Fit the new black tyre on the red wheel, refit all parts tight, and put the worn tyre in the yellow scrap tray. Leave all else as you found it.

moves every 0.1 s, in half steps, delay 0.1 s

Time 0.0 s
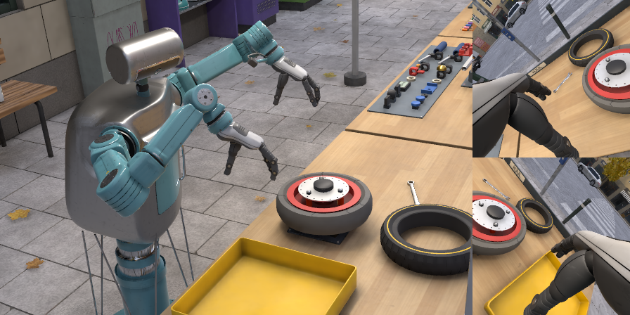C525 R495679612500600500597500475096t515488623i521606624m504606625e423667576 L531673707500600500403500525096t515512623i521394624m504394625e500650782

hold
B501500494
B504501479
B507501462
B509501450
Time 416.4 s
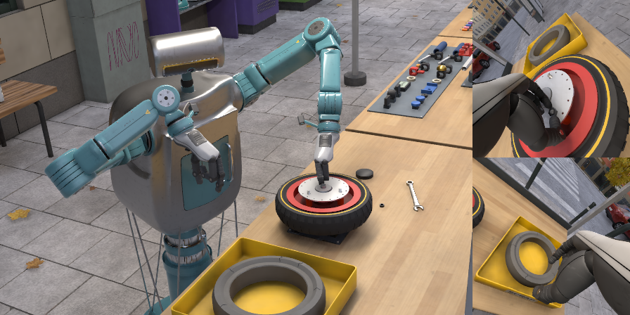C525 R469679601500600500572499430031t516515624i515579626m506544574e390662594 L545718665501600500512500599009t518470606i518436608m506457574e554635752

L501500503502452501500e482476490
L501500503502452501500e494492494
L500500500500452500500e507510499
L501500498497450501500e518526501
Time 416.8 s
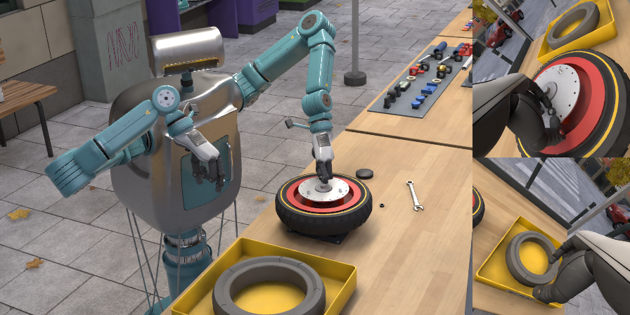C525 R469679601500600500572499430031t516515624i515579626m506544574e390662594 L545718666500600501478499598009t518470607i518436608m506457574e553633751

L502500501497442501500e523536492
L502500501500418500500e526544469
L499500502500394500500e511530431
L497500501500382500500
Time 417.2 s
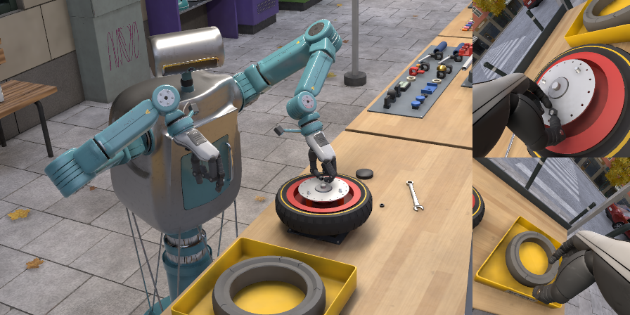C525 R469679601500600500572499430031t516515624i515579626m506544574e390662594 L545718666500600500428500569009t518470607i518436608m506457574e557640744

L497500501500380500500
L496500503501378498500e457486392
L496500503503378499500
L496500500502380501500e461508414
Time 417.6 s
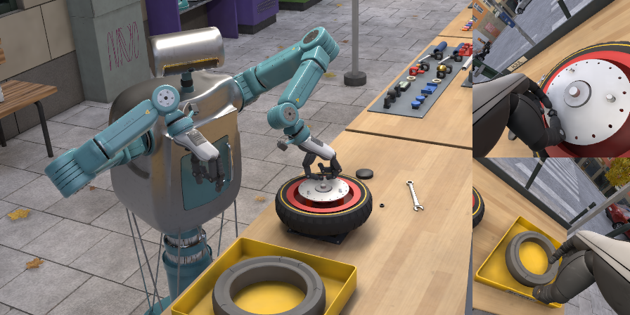C525 R469679601500600500572499430031t516515624i515579626m506544574e390662594 L544718666500600500401500488009t518470607i518436608m506457574e549639722

L496502500500392500500
L497502501501434498500
L500500500500476500500
hold
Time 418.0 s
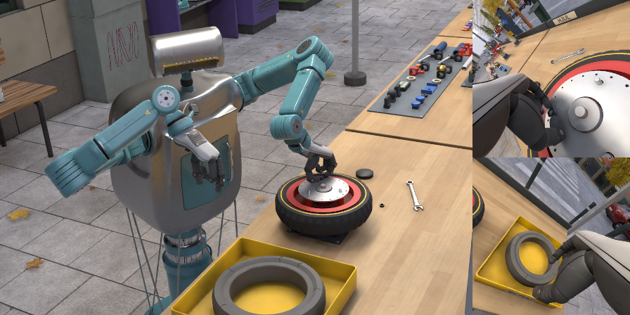C525 R469679601500600500572499430031t516515624i515579626m506544574e390662594 L544718666500600500420500440009t518470607i518436608m506457574e545641713

hold
L500500500500504500500t500497500i501503500
L500500500500510500500t500495500i501505500
L500500500500520500500
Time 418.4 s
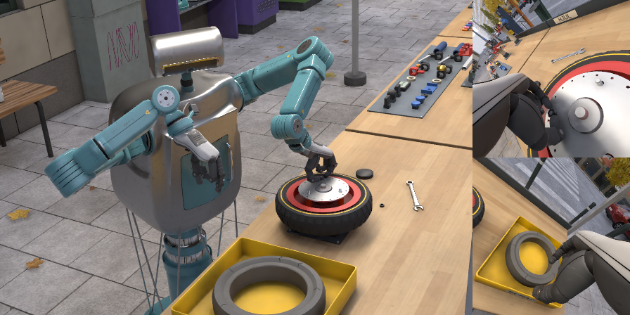C525 R469679601500600500572499430031t516515624i515579626m506544574e390662594 L544718666500600500418500443006t518468607i518438608m506457574e545641714

L502500501500532500500t500501499i500505500
L504500502500566500500i500501500e512484536
L504502500500598500500t500499498i500502499m500500499
L504500500500614500500t500496498i500503498m500500497
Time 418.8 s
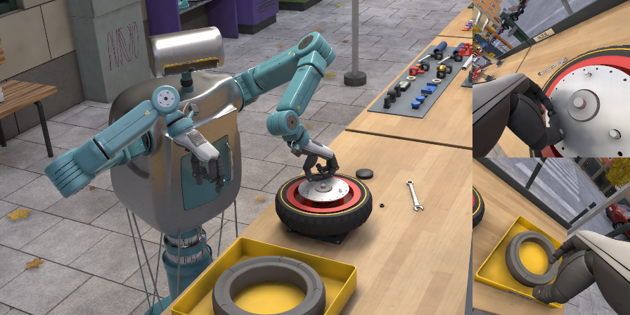C525 R469679601500600500572500430031t516515624i515579626m506544574e390662594 L544718666500600500401500485005t518469606i518441608m506457574e549638721

L503500499500616500500e541500596
L503500499500616500500t500496499i501503499m500500497
L503500499500614500500t500496499i501503499m500500497e539524608
L503500499499610502500i501504499m500500497
